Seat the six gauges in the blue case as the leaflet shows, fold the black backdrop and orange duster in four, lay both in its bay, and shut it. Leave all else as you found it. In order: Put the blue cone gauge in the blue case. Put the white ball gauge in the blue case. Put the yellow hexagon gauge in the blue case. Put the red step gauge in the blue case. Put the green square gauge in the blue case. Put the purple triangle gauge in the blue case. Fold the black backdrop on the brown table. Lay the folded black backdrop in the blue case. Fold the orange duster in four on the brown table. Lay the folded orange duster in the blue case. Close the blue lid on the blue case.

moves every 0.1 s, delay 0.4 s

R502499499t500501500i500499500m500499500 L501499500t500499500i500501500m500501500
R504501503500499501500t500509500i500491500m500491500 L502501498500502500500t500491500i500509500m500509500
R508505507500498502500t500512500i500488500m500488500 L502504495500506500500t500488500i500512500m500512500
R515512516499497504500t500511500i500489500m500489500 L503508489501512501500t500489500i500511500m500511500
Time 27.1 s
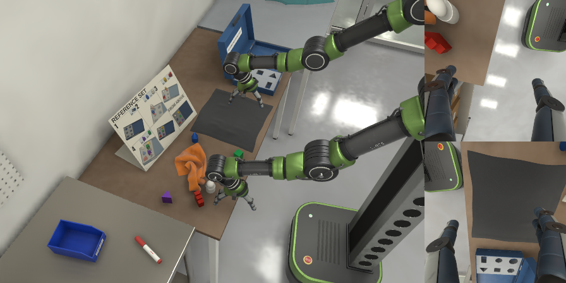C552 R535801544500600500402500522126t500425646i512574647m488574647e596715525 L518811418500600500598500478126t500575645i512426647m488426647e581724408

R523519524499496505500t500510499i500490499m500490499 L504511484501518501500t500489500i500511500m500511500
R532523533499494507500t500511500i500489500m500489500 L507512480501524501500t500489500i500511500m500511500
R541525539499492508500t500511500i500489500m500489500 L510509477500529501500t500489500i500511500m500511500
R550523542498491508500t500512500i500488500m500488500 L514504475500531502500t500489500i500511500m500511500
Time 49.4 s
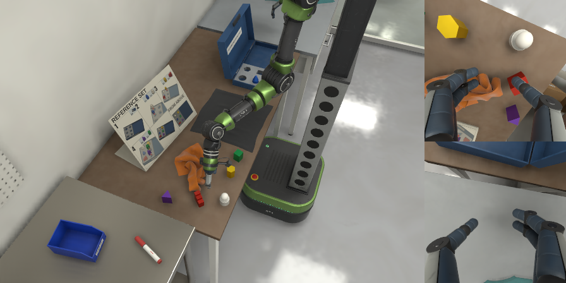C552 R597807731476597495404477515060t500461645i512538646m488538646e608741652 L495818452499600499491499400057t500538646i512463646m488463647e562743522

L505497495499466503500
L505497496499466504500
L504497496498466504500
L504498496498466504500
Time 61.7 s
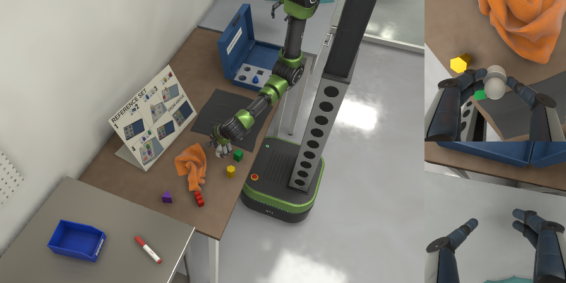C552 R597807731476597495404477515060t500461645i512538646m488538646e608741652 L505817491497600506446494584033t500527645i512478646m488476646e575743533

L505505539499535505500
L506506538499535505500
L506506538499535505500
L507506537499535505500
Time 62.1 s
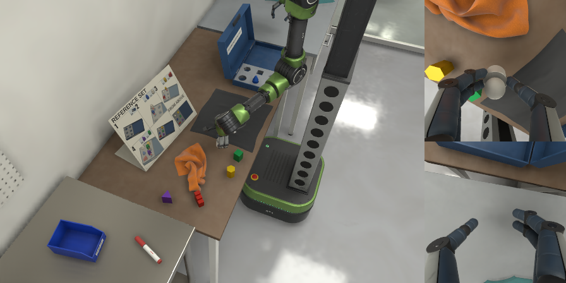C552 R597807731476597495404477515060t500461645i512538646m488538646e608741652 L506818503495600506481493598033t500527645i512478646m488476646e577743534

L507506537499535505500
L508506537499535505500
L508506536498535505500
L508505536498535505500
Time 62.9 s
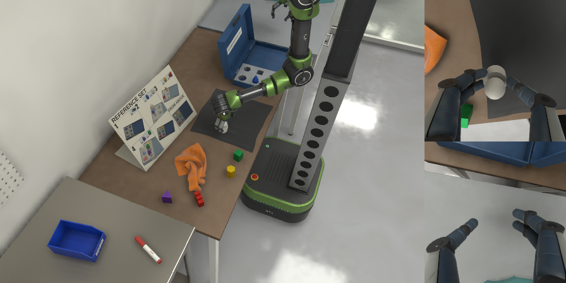C552 R597807731476597495404477515060t500461645i512538646m488538646e608741652 L510823532489599508566501575033t500527645i512478646m488476646e585742532

L508501532499535505500
L508500532499535505500
L508499531499535505500
L508498530499535505500
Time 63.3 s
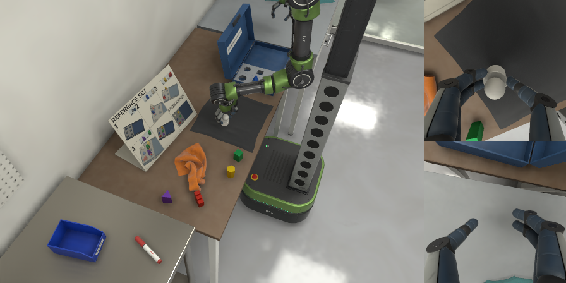C552 R597807731476597495404477515060t500461645i512538646m488538646e608741652 L512824544487599512591507541033t500527645i512478646m488476646e585742528

L507497528500533505500
L506497520500523504500
L503498510500512502500
L502499502
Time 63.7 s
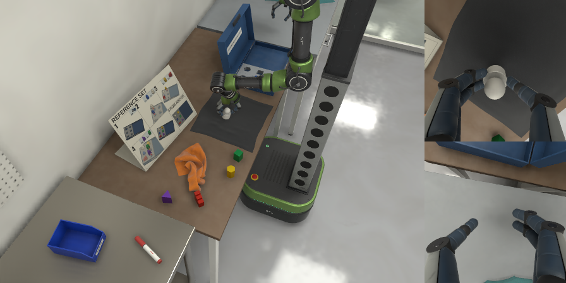C552 R597807731476597495404477515060t500461645i512538646m488538646e608741652 L514824555487598515599513500033t500527645i512478646m488476646e584742524

hold
hold
hold
hold
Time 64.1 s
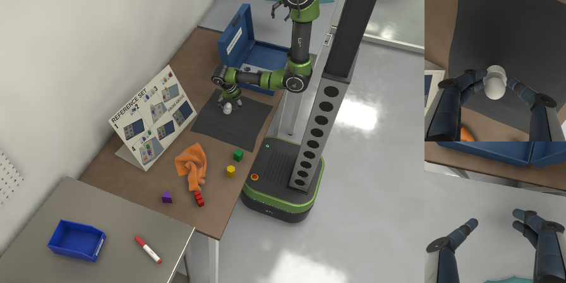C552 R597807731476597495404477515060t500461645i512538646m488538646e608741652 L515824561487598517596517479033t500527645i512478646m488476646e582742523

L500499498
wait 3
L503498509500512502500
L506496520499524504500
L507495528499532506500
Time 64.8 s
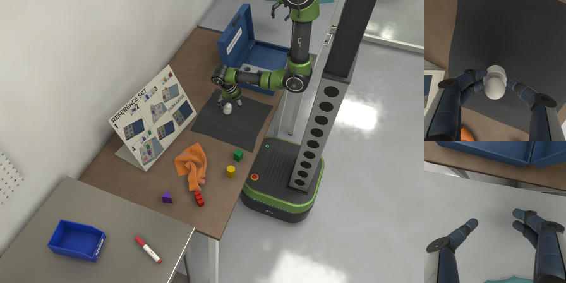C552 R597807731476597495404477515060t500461645i512538646m488538646e608741652 L515824561487598518596516479033t500527645i512478646m488476646e582742523

L508494530498534506500
L509494530498535506500
L509493530498535506500
L510493530498535506500
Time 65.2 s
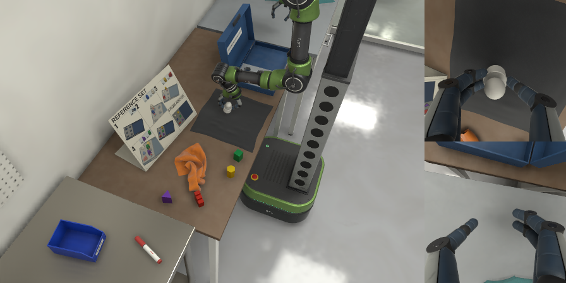C552 R597807731476597495404477515060t500461645i512538646m488538646e608741652 L516824563487597519593518468033t500527645i512478646m488476646e582742523

L510493530498535506500
L511493531497535505500
L511493532496535505500
L512493533496535505500
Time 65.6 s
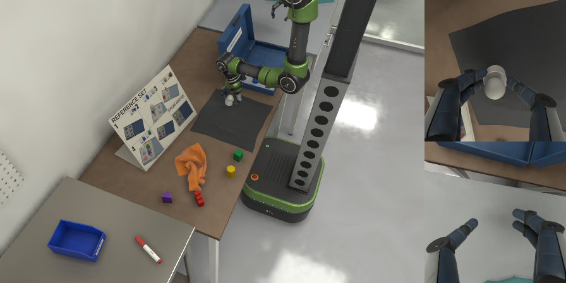C552 R597807731476597495404477515060t500461645i512538646m488538646e608741652 L519822576489597521567523429033t500527645i512478646m488476646e577743522

L512493534496535505500
L513494535495535504500t500481494i500516495m500519493
L514495536494535504500
L515495537493535503500
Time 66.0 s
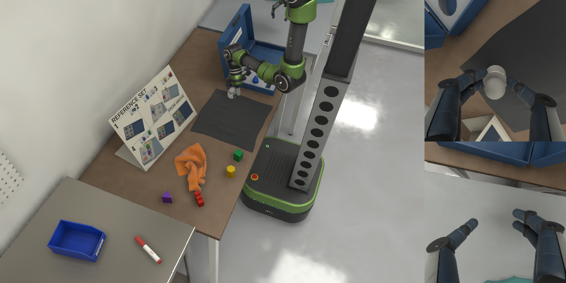C552 R597807731476597495404477515060t500461645i512538646m488538646e608741652 L523819587492597521530523407033t500527645i512478646m488476646e573743524

L515496537493535503500
L515496538493534502500
L516497539493534501500
L517497539493534500500
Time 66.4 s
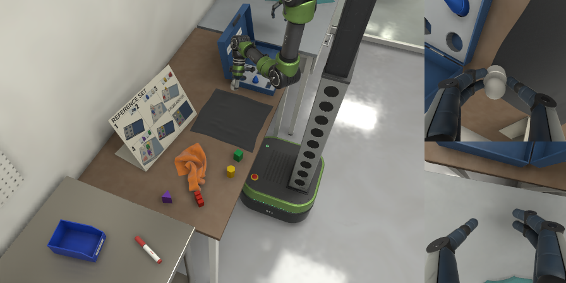C552 R597807731476597495404477515060t500461645i512538646m488538646e608741652 L527818599495598518488517402033t500527645i512478646m488476646e568743531

L517498538493534499500
L515501534493530499500
L512506528495524499500
L508513517497515500500
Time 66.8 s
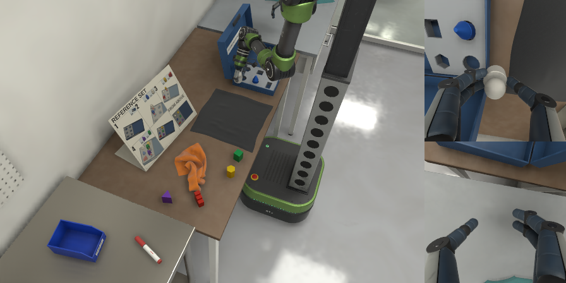C552 R597807731476597495404477515060t500461645i512538646m488538646e608741652 L532817613499600510449508415033t500527645i512478646m488476646e566742543

L504517507
L502513500
L500506499
hold
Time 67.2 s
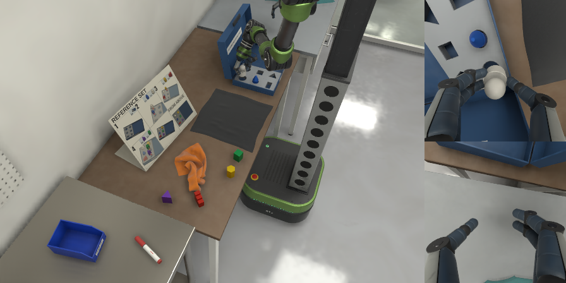C552 R597807731476597495404477515060t500461645i512538646m488538646e608741652 L537818625502600501423502437033t500527645i512478646m488476646e565740553

hold
hold
L500503499
L500507498
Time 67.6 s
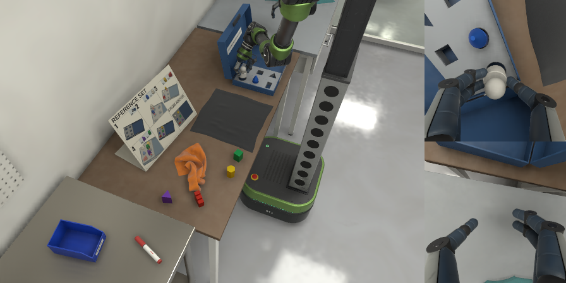C552 R597807731476597495404477515060t500461645i512538646m488538646e608741652 L538823626502600501420502440033t500527645i512478646m488476646e565739555

L500509498
L500508498
L500508499
L501508499
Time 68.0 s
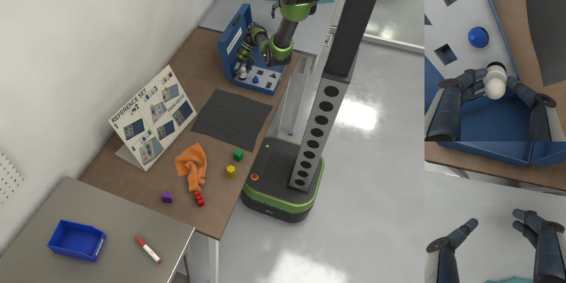C552 R597807731476597495404477515060t500461645i512538646m488538646e608741652 L537824626502600501420502439033t500527645i512478646m488476646e565739555

L501509499
L501510499
L500507499
hold
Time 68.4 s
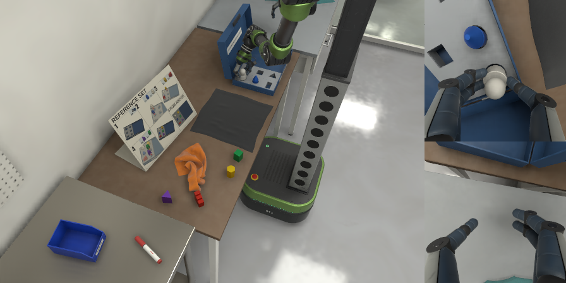C552 R597807731476597495404477515060t500461645i512538646m488538646e608741652 L537827626502600501420502439033t500527645i512478646m488476646e565739556

L500500499
hold
hold
L501500499t500490498i500508498m500510497
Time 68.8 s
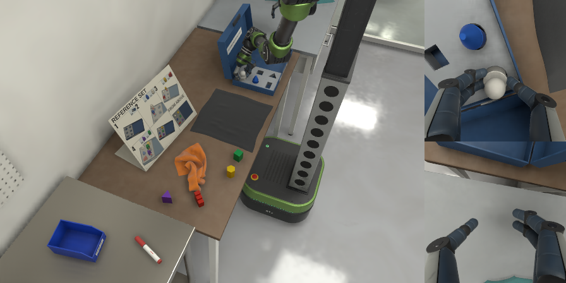C552 R597807731476597495404477515060t500461645i512538646m488538646e608741652 L537830626502600501420502439033t500527645i512478646m488476646e564738558

Lt500499500i500501500m500501500
Lt500501500i500499500m500499500
Lt500503500i500497500m500497500
Lt500504500i500497500m500497500
Lt500505500i500492500m500495500
Lt500505500
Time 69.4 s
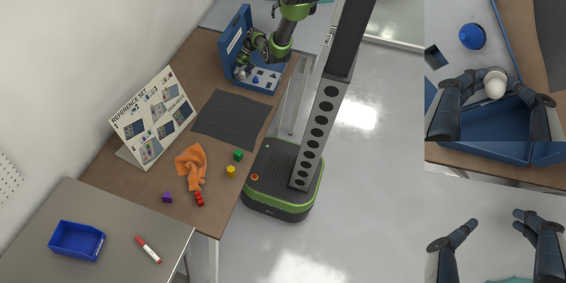C552 R597807731476597495404477515060t500461645i512538646m488538646e608741652 L537830626502600501421502439034t500528645i512478646m488475646e564738558

Lt500505500
hold
Lt500503501
L500495499
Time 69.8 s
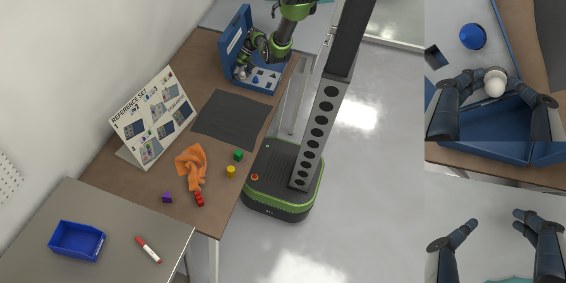C552 R597807731476597495404477515060t500461645i512538646m488538646e608741652 L537830626502600501420502439044t500532645i512472647m488471647e564738558

L500488499
L500478498
L500468498t500498500
L499468496501497500500t500499500i500497500m500496500
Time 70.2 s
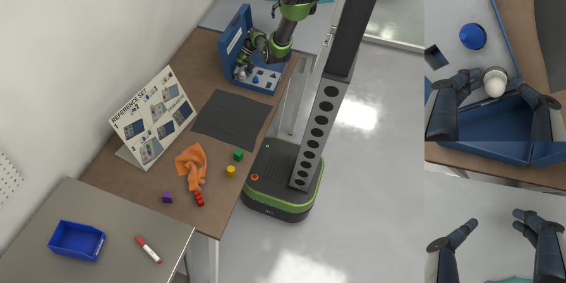C552 R597807731476597495404477515060t500461645i512538646m488538646e608741652 L538830626502600501420502439050t500535645i512468647m488469647e564738558

L498476490503493500500
L495485482505486500500i500497500
L492488473507479500500
L488488467509473500500
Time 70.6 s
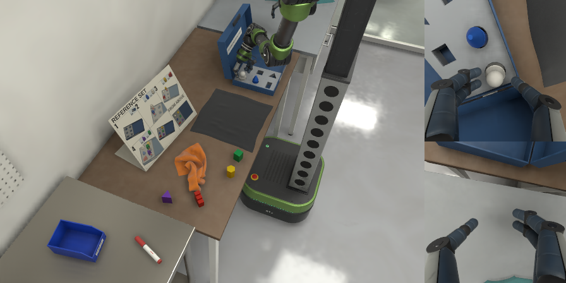C552 R597807731476597495404477515060t500461645i512538646m488538646e608741652 L537821626502600501421502439051t500536646i512468647m488468647e565740554

L488488462510469499500
L487489461510467498500
L488491461510467497500
L488493461509467496500
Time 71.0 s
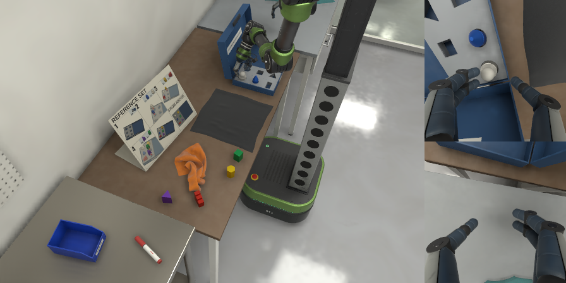C552 R597807731476597495404477515060t500461645i512538646m488538646e608741652 L535816618500600509436508423053t500536646i512465647m488465647e566742544

L489496461509467495500
L489499462508467494500
L490502462507466493500
L491505463505466493500
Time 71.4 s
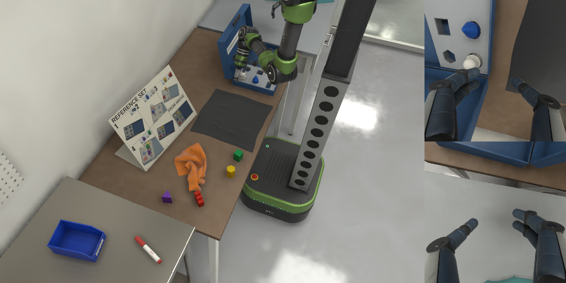C552 R597807731476597495404477515060t500461645i512538646m488538646e608741652 L530813605497598521471520406053t500536646i512465647m488465647e569743530

L491508464504466492500
L492510465503467492500
L492512466503467492500
L493513467502466492500
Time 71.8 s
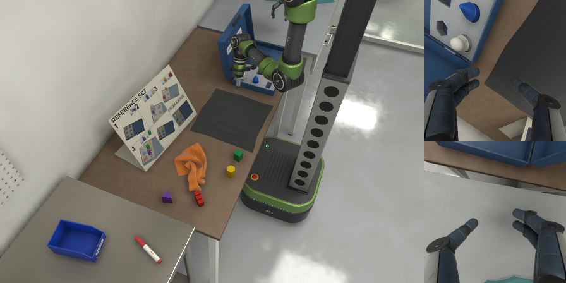C552 R597807731476597495404477515060t500461645i512538646m488538646e608741652 L527813594495596528507528404053t500536646i512465647m488465647e573743523

L493514468501466492500
L494514469500466491500
L494515469500467491500
L494514469500467491500
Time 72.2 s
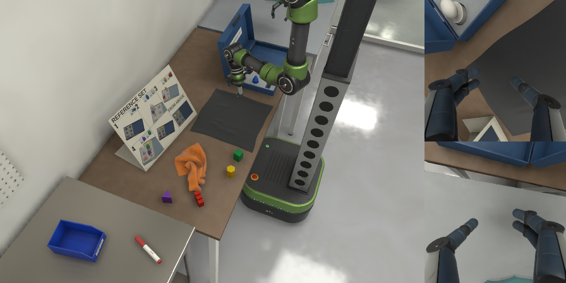C552 R597807731476597495404477515060t500461645i512538646m488538646e608741652 L524816582493595530547529417053t500536646i512465647m488465647e578742519

L494513470499466492500
L494511470499466492500
L494509471499466492500
L493507471499466492500
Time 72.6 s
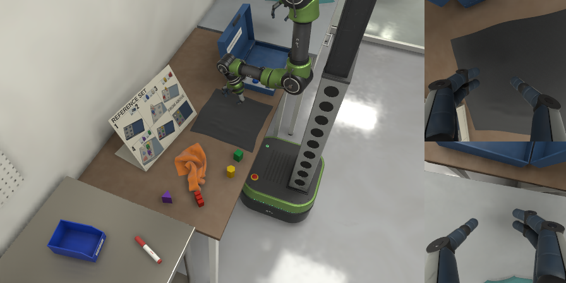C552 R597807731476597495404477515060t500461645i512538646m488538646e608741652 L521822570492596527582522447053t500536646i512465647m488465647e582742521

L493506471499466493500
L493504471499466493500
L493502470499466493500
L494500470499466493500
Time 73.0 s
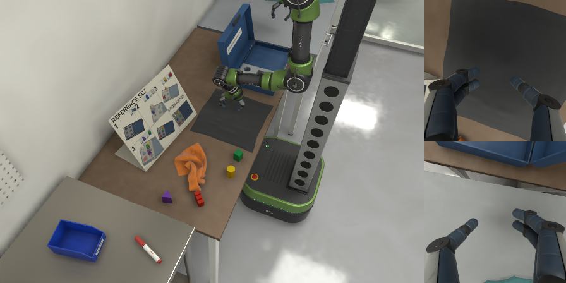C552 R597807731476597495404477515060t500461645i512538646m488538646e608741652 L518826560491597522598512484053t500536646i512465647m488465647e583742524

L494499469499466493500
L494498469499466493500
L494497468499466493500
L495496467499466494500
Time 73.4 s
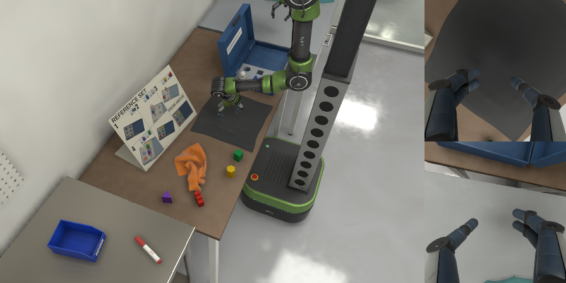C552 R597807731476597495404477515060t500461645i512538646m488538646e608741652 L516827550492598518597504525053t500536646i512465647m488465647e584742527

L496495466499466494500
L497495466499466494500
L497495465499466494500
L497495464499466494500
